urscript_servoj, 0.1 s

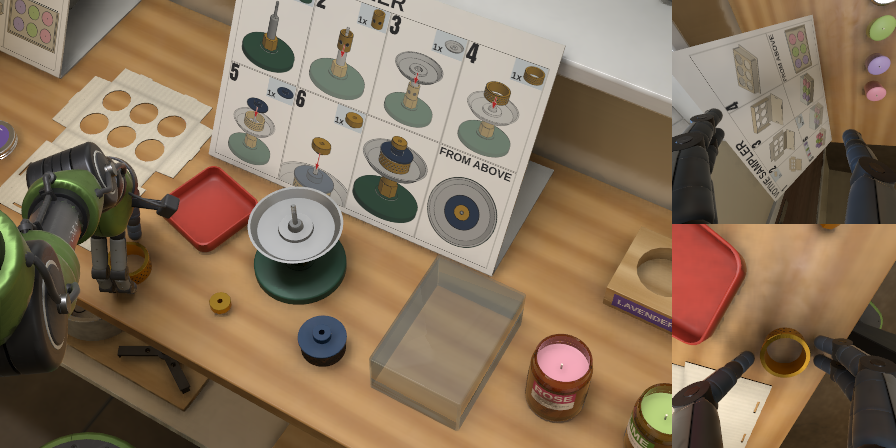R joints -55 0 62 -16 -24 -157, 310 90 25, -2 -2 -100, -71 -71 2, 65, tips 0 -42 146, 12 41 147, -12 40 147. L joints 41 1 105 -28 -108 -46, 383 547 280, 35 29 -89, -94 11 -33, 126, tips 0 75 145, 12 -74 147, -12 -74 147. Torso joints 819. Base. Camera 39 -726 1154, 35 48 -80, 77 -64 -4
servoj([-0.9658, 0.0006, 1.0743, -0.2778, -0.4214, -2.7485]) # right
rq_move(124) # right
set_thumb([0.000, -0.042, 0.146]) # right
set_index([0.012, 0.041, 0.147]) # right
set_middle([-0.012, 0.040, 0.147]) # right
servoj([0.7165, 0.0219, 1.8242, -0.4806, -1.8812, -0.8041]) # left
rq_move(0) # left
set_thumb([0.000, 0.075, 0.145]) # left
set_index([0.012, -0.074, 0.147]) # left
set_middle([-0.012, -0.074, 0.147]) # left
set_torso([0.819])
set_base([0.000, 0.000, 0.0000])

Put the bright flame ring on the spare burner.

servoj([-0.9671, 0.0043, 1.0607, -0.2863, -0.4118, -2.7381]) # right
rq_move(123) # right
set_index([0.012, 0.040, 0.147]) # right
set_base([0.000, 0.000, -0.0004])
